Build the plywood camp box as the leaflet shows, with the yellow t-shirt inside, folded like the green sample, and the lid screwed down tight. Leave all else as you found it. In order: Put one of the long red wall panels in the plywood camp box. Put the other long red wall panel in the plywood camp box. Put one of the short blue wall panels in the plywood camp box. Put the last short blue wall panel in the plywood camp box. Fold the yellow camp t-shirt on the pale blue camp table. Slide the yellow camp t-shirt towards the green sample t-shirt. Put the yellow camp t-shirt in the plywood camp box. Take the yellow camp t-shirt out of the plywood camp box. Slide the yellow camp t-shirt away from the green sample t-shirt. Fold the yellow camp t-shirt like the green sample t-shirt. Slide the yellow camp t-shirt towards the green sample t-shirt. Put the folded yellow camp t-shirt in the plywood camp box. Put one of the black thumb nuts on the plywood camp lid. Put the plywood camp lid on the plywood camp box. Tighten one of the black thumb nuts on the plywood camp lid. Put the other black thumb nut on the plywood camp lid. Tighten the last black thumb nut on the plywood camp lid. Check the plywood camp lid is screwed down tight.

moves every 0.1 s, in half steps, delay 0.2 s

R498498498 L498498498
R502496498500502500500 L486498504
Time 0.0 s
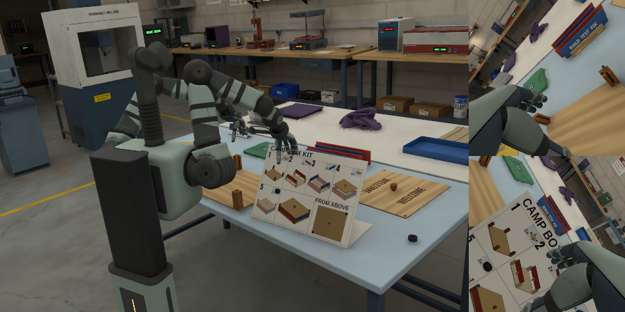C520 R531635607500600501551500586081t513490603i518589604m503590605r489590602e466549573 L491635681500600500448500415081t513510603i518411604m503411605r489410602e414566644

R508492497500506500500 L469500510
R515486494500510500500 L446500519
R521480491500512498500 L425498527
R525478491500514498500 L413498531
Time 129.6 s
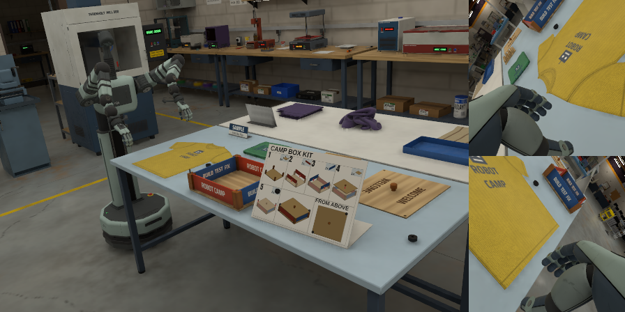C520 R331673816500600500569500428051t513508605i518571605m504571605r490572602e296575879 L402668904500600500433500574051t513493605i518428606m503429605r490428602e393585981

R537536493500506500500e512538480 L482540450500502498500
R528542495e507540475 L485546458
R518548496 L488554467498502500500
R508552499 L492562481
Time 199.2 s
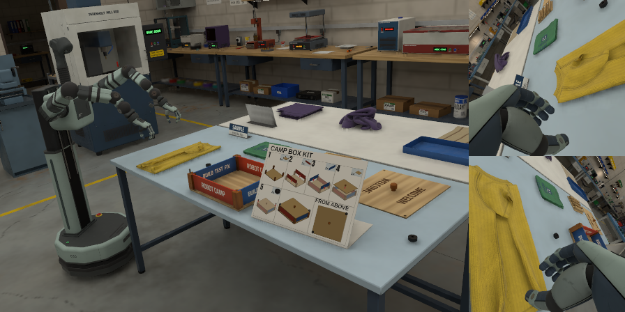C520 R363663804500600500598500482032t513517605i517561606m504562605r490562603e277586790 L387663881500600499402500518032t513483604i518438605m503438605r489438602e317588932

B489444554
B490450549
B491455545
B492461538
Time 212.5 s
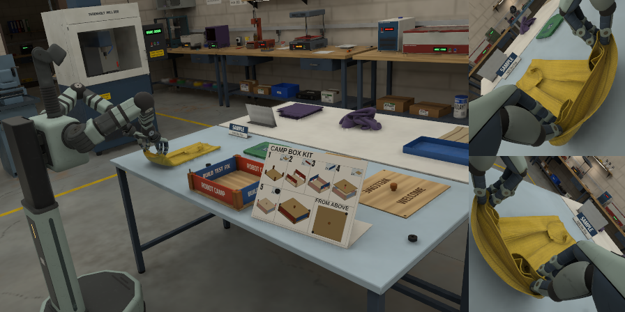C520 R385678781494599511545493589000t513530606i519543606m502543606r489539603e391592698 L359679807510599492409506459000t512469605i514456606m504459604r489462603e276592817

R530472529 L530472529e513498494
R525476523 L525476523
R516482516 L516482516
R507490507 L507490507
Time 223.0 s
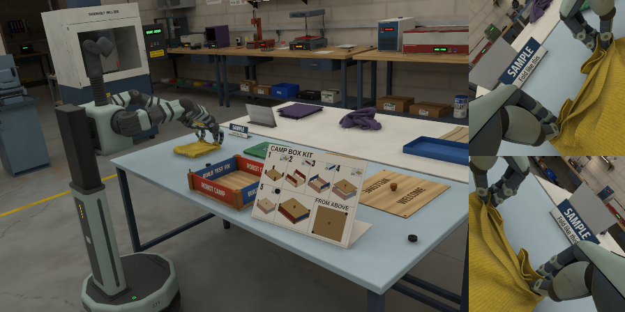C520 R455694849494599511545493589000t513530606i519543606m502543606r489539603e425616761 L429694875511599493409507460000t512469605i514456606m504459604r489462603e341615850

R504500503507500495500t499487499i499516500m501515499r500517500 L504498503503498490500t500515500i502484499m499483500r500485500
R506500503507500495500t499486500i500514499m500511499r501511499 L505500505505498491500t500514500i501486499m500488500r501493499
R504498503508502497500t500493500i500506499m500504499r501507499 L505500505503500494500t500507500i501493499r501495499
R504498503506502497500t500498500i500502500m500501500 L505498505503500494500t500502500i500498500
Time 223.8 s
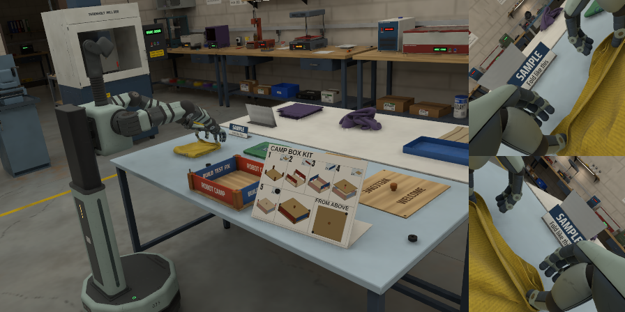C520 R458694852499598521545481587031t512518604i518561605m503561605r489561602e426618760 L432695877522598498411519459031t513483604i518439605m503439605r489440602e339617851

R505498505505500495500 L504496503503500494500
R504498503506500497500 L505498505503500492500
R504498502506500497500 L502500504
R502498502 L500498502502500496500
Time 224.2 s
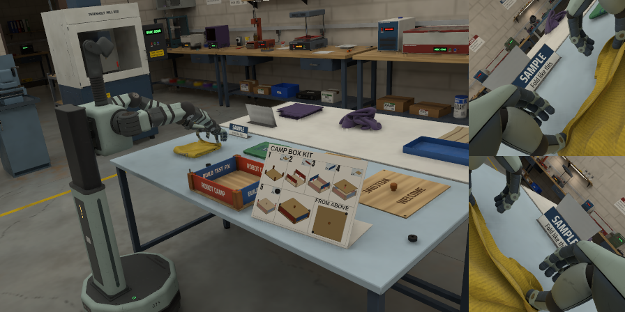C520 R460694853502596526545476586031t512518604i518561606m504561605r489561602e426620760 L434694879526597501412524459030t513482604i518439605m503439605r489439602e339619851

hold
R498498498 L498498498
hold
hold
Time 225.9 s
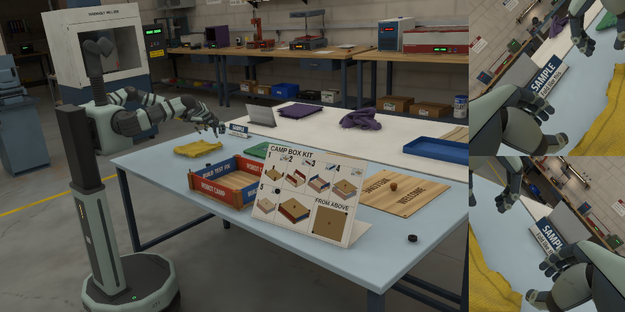C520 R457681851501597525545477586030t512518604i518561606m504561605r489561602e429611755 L431681876525597500412522458030t513482604i518439605m503439605r489439602e335610853

R466474466485498508500 L466474466494502517500
R475482477489498505500 L475480475495502513500
R486490488 L486490486497502506500
R493496495 L495496495
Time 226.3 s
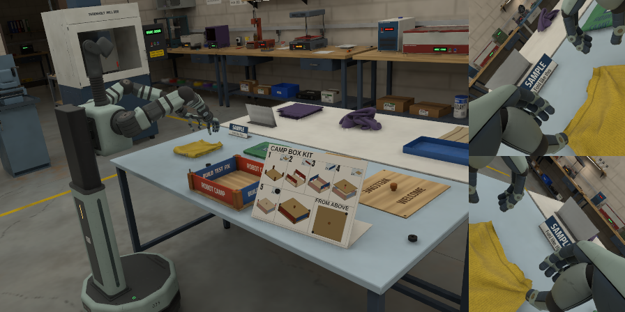C520 R449675843495599513546490589030t512518604i518561606m504561605r489561602e429600751 L423675869512599495409509459030t513482604i518439605m503439605r489439602e332599853

hold
hold
R486498486502500498500 L486500486502500498500
R470500469506500497500 L470500469502498496500
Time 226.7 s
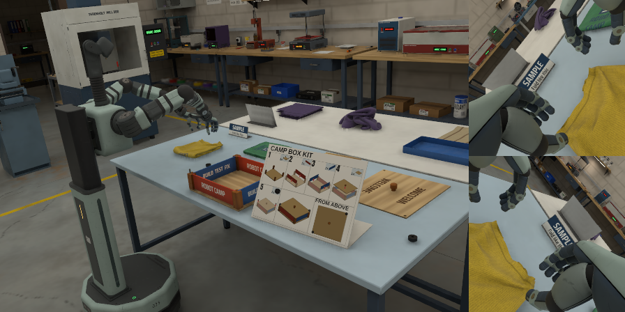C520 R448674842494599511545493589030t512518604i518561606m504561605r489561602e429598751 L422674868510599493409507459030t513482604i518439605m503439605r489439602e331597852

R452500453507500495500 L452500453503498492500
R439502443509500495500 L441502441505500489500
R434504439511500495500 L434504437505500487500e452496520
R432506440511500495500 L434506437505498487500e454502520
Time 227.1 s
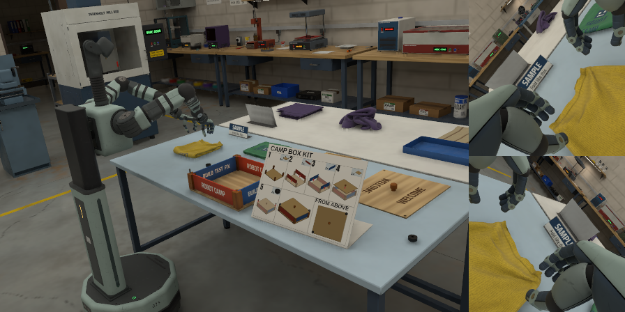C520 R441675835496599516545488588030t512518604i518561606m504561605r489561602e431595745 L415675860515599495410512458030t513482604i518439605m503439605r489439602e326595854

R434506439511500495500 L436506437505498489500
R436506439511500495500e511504471 L438508437505500489500
R437516441511502495500e513516476 L438518437505500489500
R441528445509502495500e514530486 L441526443505498489500
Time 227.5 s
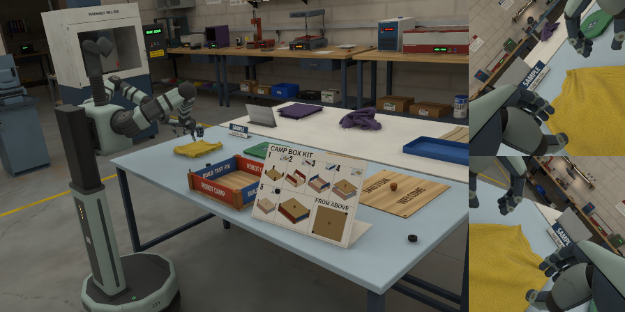C520 R426676822500597524545478587030t512518604i518561606m504561605r489561602e434593736 L402676847524597499412521458030t513482604i518439605m503439605r489439602e315593858

R455530457507500495500e513530490 L455530457505498491500
R472526471506500497500 L470528471503500492500
R486516486 L486516484
R495506495502500500500 L493504495
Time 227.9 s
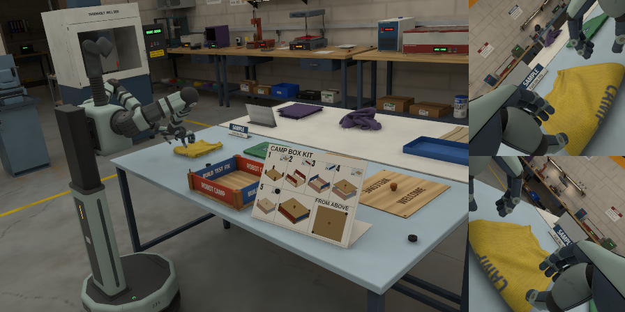C520 R415681812504595531545471584030t512518604i518561606m504561605r489561602e437598732 L391681836531595503414530458030t513482604i518439605m503439605r489439602e312598861

hold
hold
R500506500t500501500i500498500m500499500r500499500 L502506500t500499500i500501500m500501500r500501500
R502514502t501504500i500497500r500498500 L502516502t500498500m500501500
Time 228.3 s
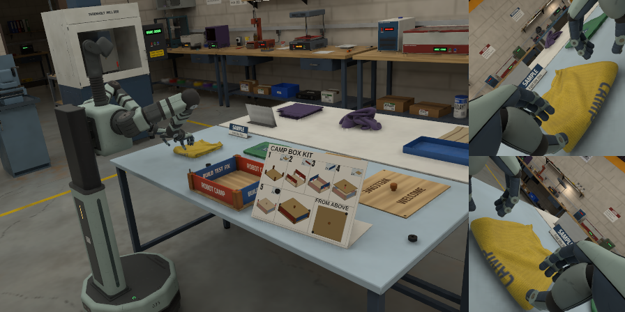C520 R415683811504595532545469584030t512518604i518561606m504561605r489561602e437600731 L390683835532595503414531459030t513482604i518439605m503439605r489439602e311601862

R507524505t500501500i500499500r500499500 L504526503t500491498i500505499m500502499
R509530505t500504500i500497500m500499500 L507530507t500499500i500501500m500499500r500501500
R507534505t500499500i500501500 L507534507502500500500t500494499i500503499m500502500
R505534505 L504534503t500504501i500498501m500500501
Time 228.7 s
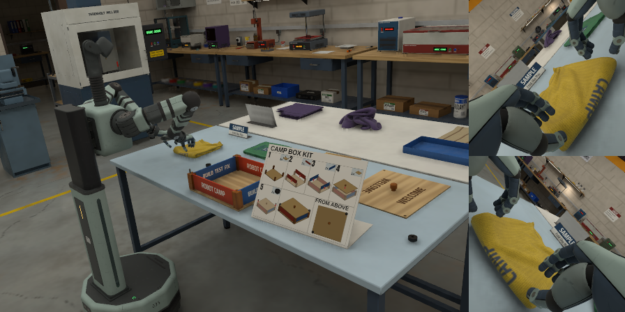C520 R416687812504595532545469584027t513520604i518559606m504560605r489560602e438603732 L391687836532595503414530459023t513477603i518442605m503440604r489440602e312603862

R504534503i500501500 L502534502
R502534502 L502532502
R500528502 L502526500
R500520500 L500520500
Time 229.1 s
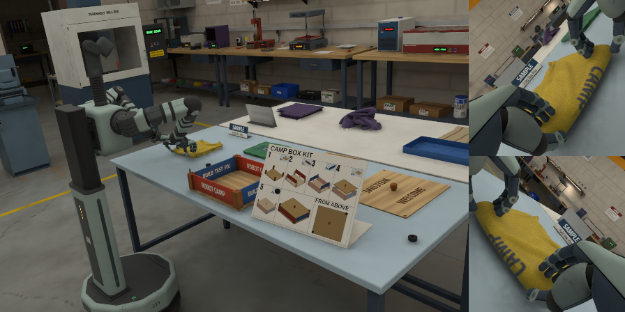C520 R417695813505595532545469584027t513519604i518559606m504559605r489560602e438609734 L392695837532595504414531459026t513479604i518441606m503440605r489440602e314609863

L500510500
R498502498
hold
hold
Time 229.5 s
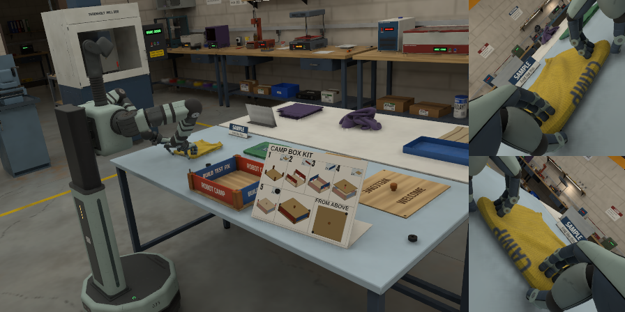C520 R417698813505595532545469584027t513519604i518559606m504559605r489560602e438612736 L393698838532595504414531459027t513480604i518441606m503440605r489440602e316613863

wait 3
R500500502t500501500i500497500m500499500r500499500 L500500500t500499500i500503500m500502500r500502500
Rt500504500i500494500m500495500r500496500 L502500500t500496500i500506500m500505500r500505500e498504502
R500500502i500494500 L504500500i500506500m500505500r500505500e500508500
R500500504t500504500i500494499m500495500r500496500 L502502502t500496500i500507500m500505500r500505500
R500502504t500503500i500494499m500495500r500496500 L502502502t500496500i500507499m500505500r500506500
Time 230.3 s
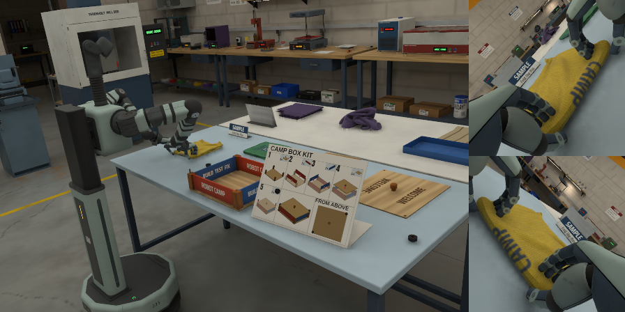C520 R418699814505595532545469584024t513520604i518557606m504558605r489559602e438612736 L393698838532595504414531459024t513479604i518443606m503442605r489442602e316613863

R500502502t500503500i500494500m500495500r500496500 L502502500i500507499m500505500r500506500
R500500502t500503500m500495500r500496500 L502502500t500496500i500507499m500505500r500506500
R500500502t500503500i500495500m500495500r500496500 L502504500t500495500m500505500r500506500
R502502504t500504500i500494500m500494500r500496500 L502504500i500506500m500506500r500506499
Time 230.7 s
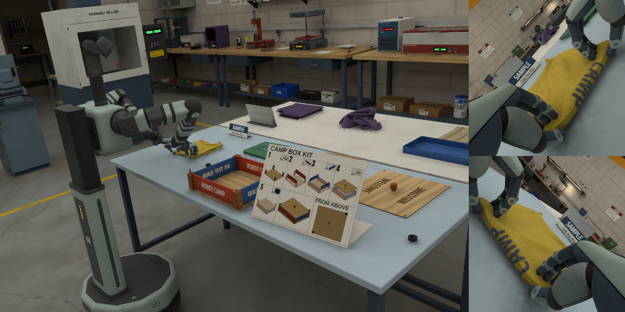C520 R418699815505595532545469584014t513524604i518550605m504552605r489554602e438613737 L394698838532595504414531459014t513475604i518450606m503448605r489449603e316613863

R502502504t500504500i500494499m500494499r500496500 L502504500t499493500i500506500m500506500r500507499
Rt500505500i500493499m500494499r500496500 Lt499497499i500507499m500506499r500507499
Rt499506500i500494498m500493499r500496500 L500506500i499508498m500501499
Rt499507500r500495500 Lt500486496i499508497m500505498r501505500
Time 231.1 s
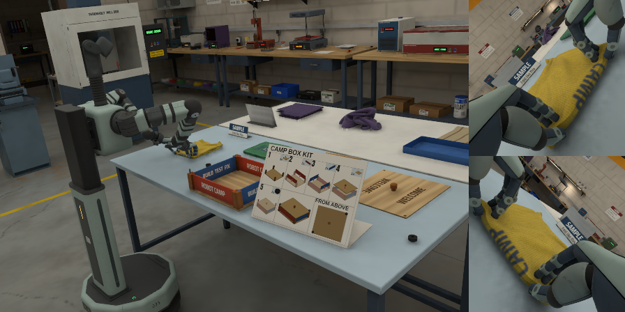C520 R418699816505594532545469584007t513526605i518544606m503547606r489549602e438613737 L395698839533594504414531459009t514475606i518454606m503452606r489455602e317613862

Rr500495500 Lt501478493i498511496m501507497
Rt500512497i499496499m500495498r500493500 Lt501472490i498514494m501508497
R500504498t501521492i499491496m501493496r500494500
Rt502526488i498487494m501491495
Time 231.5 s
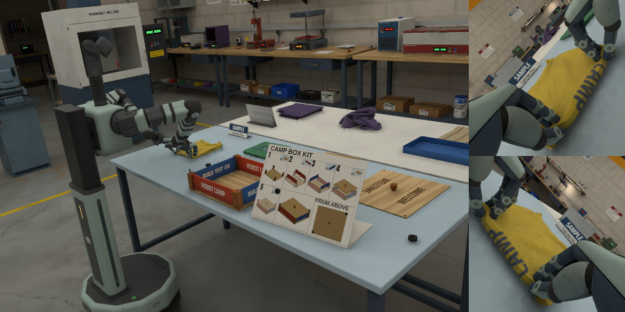C520 R418699816505594533545469584002t513528606i518540605m503544607r489544602e438612737 L395698839533594504414531459006t514473605i518456606m503454606r489460603e317613862

Rt502525489 Lm500508496
Rt501526489m500491496 Lt500475490
Li497515493
Lm501508497
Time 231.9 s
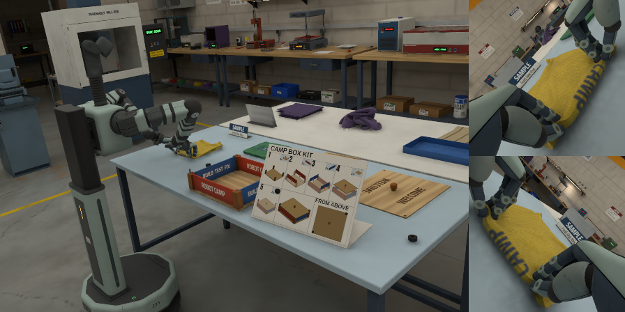C520 R418699816505594533545469584000t514529605i519541605m503542605r489540603e438613737 L395698839533594504414532459003t515471605i519457606m503455605r489460603e317613862

Li497516493
hold
hold
R500494498 L496498500
R502484498 L496488500498500502500
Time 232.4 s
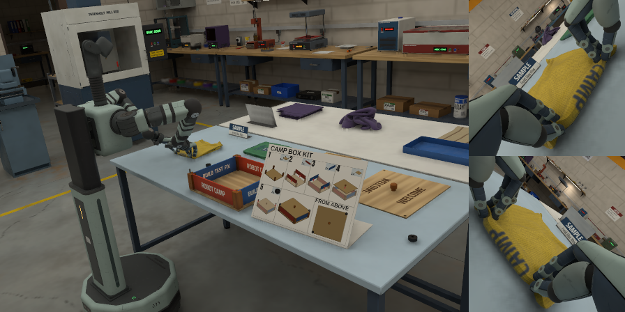C520 R418699816505594533544469584000t513530605i518541605m501541605r489539603e438613737 L395698839533594504414532459003t515471605i519456606m504455606r489460603e317613862

R502470500498502500500e501482490 L498474502
R502458502 L500462504498500502500
R502452504498500500500 L504454503498500502500
R504454503496500500500i498486493 L506452503498500504500
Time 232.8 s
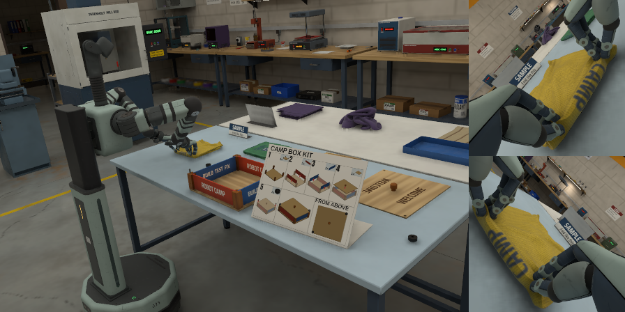C520 R419694816505595531545470584000t513530605i518541605m502540605r489539602e438610736 L395695839532595503414530459002t515470605i519456606m504456606r490461603e316611863

R507454505494500503500 L507454507497500506500
R507456507494500503500 L507456509497500506500
R509456509494500503500i499485493 L509456509497500506500
R507456507492500503500 L509456507499502506500
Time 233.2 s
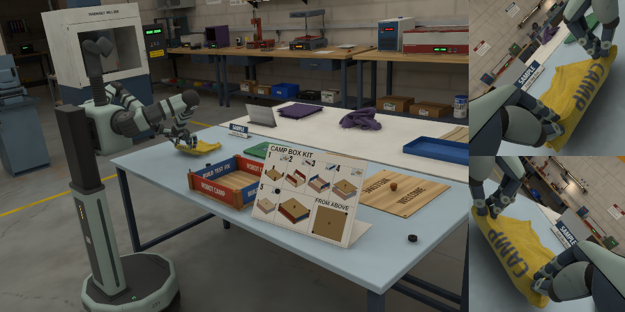C520 R420685817503596529545473585000t513531605i517542605m502540605r489539602e437602734 L397685841528596501413526458002t515470605i519456606m504456606r490461603e314602861

R507454507492500503500 L509454507499502506500
R507456507494500503500 L509456507497500506500
R509456509494500503500e493478495 L509456507497500506500
R509458507494498503500e493480495 L509456507499502506500e495478493
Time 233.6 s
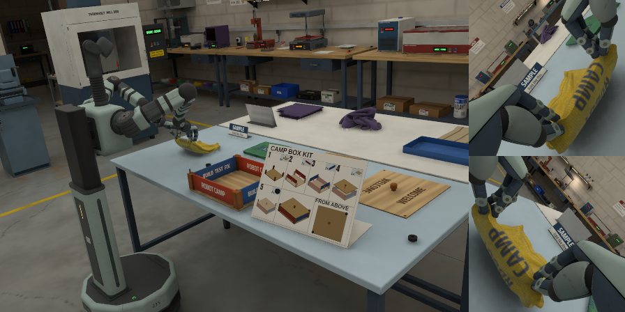C520 R422675819501597524546479586000t513532605i517542606m502540605r489539602e434594734 L399675843524597499412521459002t515470605i519456606m504456606r490461603e313594859

R507464505496498500500e492480497 L507464507498502504500
R504474503496500500500e492486501 L502476504498500504500
R500486502 L500486502
hold
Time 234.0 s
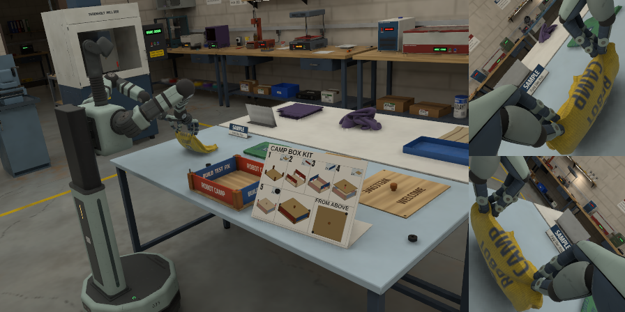C520 R424667821499598520545482587000t513532605i517542606m502540605r489539602e433588733 L400668844520598497410517459002t515470605i519456606m504456606r490461603e312588857

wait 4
L500500498
hold
hold
hold
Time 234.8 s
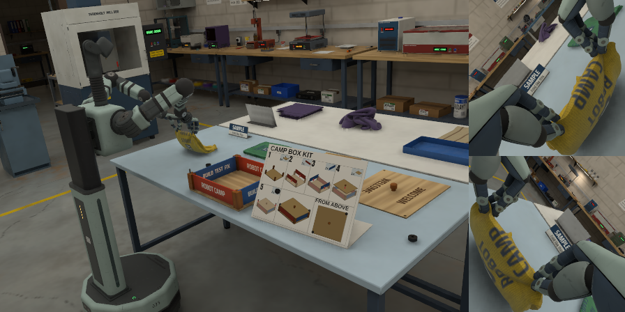C520 R424666821499598519546483587000t513532605i517542606m502540605r489539602e432587733 L401667844519598497410516459002t515470605i519456606m504456606r490461603e312587856

hold
R500488500 L500488500
R502474502 L500474502
R503460506500500500500 L503458506
R505452507498500502500 L507450507498500500500
R505448507 L507446507498500502500
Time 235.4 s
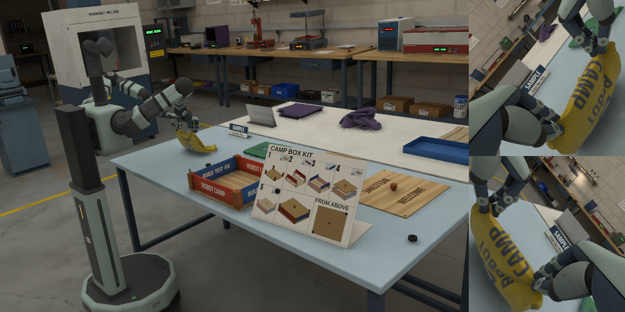C520 R424664821499598519546483587000t513532605i517542606m502540605r489539602e432586732 L401664845519598497410516459002t515470605i519456606m504456606r490461603e312586856

R505446507498498500500 L507446507
R505446505498498500500 L505444505
R503446506498500502500 L503444506500500502500
R498444504 L501444506
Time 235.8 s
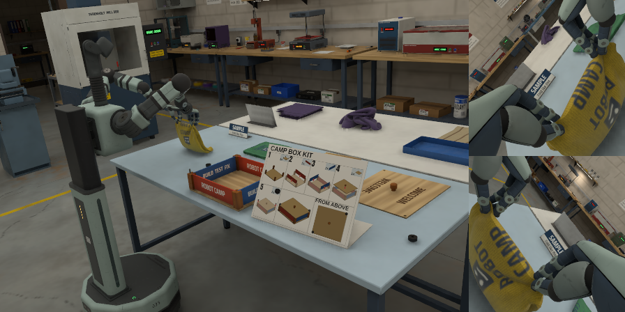C520 R426653823498598518545485588000t513532605i517542606m502539605r489539602e429581731 L402654847518598496410515459002t515470605i519456606m504456606r490462603e310581853

R496444502 L498444504
R494444501 L496444502
R494446501 L492444501
R488446501e488484499 L488446501
